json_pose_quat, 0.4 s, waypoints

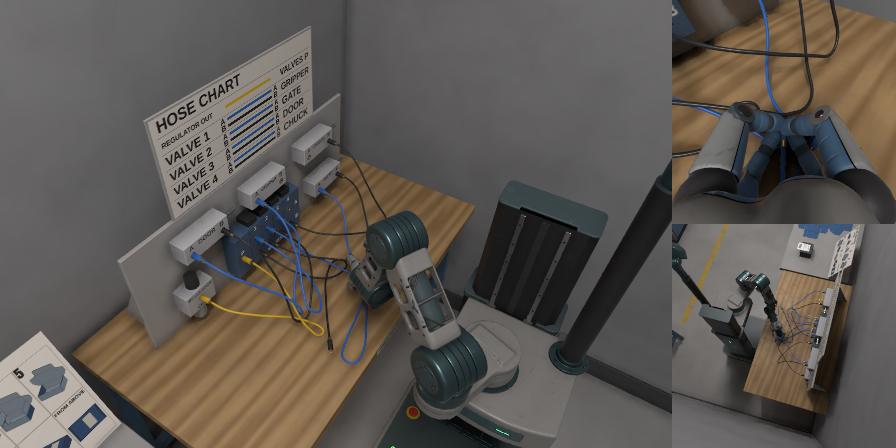R -102 -424 26, -64 -52 -57, -13 81 -58, 10, tips 0 -12 151, 5 0 148, 0 18 154, -19 0 155. Base. Camera 788 41 1146, -62 -39 -69, -54 84 1
{"arm": {"position": [-0.102, -0.424, 0.026], "rotation": [0.345, -0.045, -0.885, 0.309], "gripper": 0.010, "thumb": [0.000, -0.012, 0.151], "index": [0.005, 0.000, 0.148], "middle": [0.000, 0.018, 0.154], "ring": [-0.019, 0.000, 0.155]}, "base": [0.000, 0.000, 0.000]}

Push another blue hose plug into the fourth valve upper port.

{"arm": {"position": [-0.101, -0.425, 0.024], "rotation": [0.342, -0.046, -0.886, 0.310], "gripper": 0.000, "thumb": [0.000, -0.001, 0.144], "index": [-0.010, 0.000, 0.138], "middle": [0.000, -0.012, 0.135], "ring": [0.012, 0.000, 0.135]}}
